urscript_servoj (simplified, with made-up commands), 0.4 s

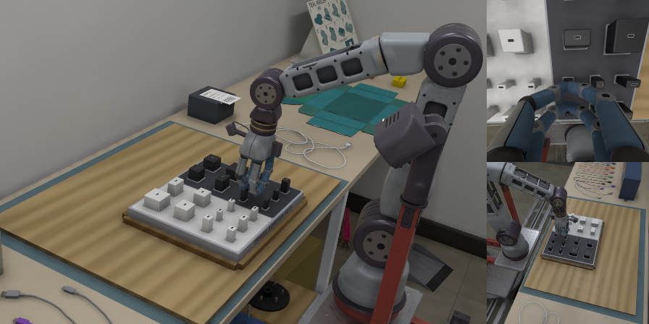R joints -11 -11 130 0 58 102, 633 58 90, 5 0 -100, -1 -100 -1, 0, tips 18 -5 144, 18 5 144, -18 4 146, -18 -5 146. Torso joints 243. Base. Camera 108 1214 789, 39 -81 -45, -87 -48 11
servoj([-0.1867, -0.1906, 2.2679, -0.0056, 1.0154, 1.7725])
rq_move(255)
set_thumb([0.018, -0.005, 0.144])
set_index([0.018, 0.005, 0.144])
set_middle([-0.018, 0.004, 0.146])
set_ring([-0.018, -0.005, 0.146])
set_torso([0.243])
set_base([0.000, 0.000, 0.0000])

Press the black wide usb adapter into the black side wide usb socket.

servoj([-0.1863, -0.1940, 2.2423, -0.0046, 1.0590, 1.7717])
set_thumb([0.018, 0.018, 0.130])
set_index([0.018, -0.029, 0.122])
set_middle([-0.018, -0.032, 0.121])
set_ring([-0.018, 0.031, 0.121])
